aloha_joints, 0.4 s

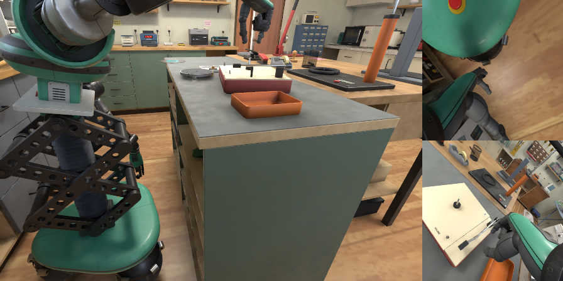R joints 131 64 -94 107 82 -79 45, 562 -256 1034, -1 1 -100, 100 -2 -1, 22, tips 15 21 125, 15 73 126, 7 44 74, -10 40 66, -21 39 59. L joints 3 22 -32 50 3 -34 -65, 187 368 284, 12 74 -66, 10 65 75, 96, tips 17 37 107, 22 -129 107, 4 -74 125, -13 -132 104, -30 -124 85. Torso joints 156. Base. Camera 140 -853 1057, 38 80 -47, 90 -43 1
[0.044, 0.384, -0.559, 0.875, 0.046, -0.591, -1.139, 1.00, 0.017, 0.037, 0.107, 0.022, -0.129, 0.107, 0.004, -0.074, 0.125, -0.013, -0.132, 0.104, -0.030, -0.124, 0.085, 2.280, 1.121, -1.636, 1.864, 1.434, -1.384, 0.781, 0.23, 0.015, 0.021, 0.125, 0.015, 0.073, 0.126, 0.007, 0.044, 0.074, -0.010, 0.040, 0.066, -0.021, 0.039, 0.059, 0.156, 0.000, 0.000, 0.000]

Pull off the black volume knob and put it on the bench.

[0.112, 0.320, -0.609, 0.653, 0.082, -0.506, -1.163, 1.00, 0.017, 0.037, 0.106, 0.021, -0.129, 0.107, 0.004, -0.075, 0.125, -0.012, -0.131, 0.104, -0.031, -0.125, 0.083, 2.163, 1.123, -1.714, 1.870, 1.366, -1.269, 0.808, 0.22, 0.015, 0.021, 0.125, 0.015, 0.073, 0.126, 0.007, 0.044, 0.075, -0.010, 0.040, 0.066, -0.021, 0.039, 0.059, 0.198, 0.000, 0.000, 0.000]
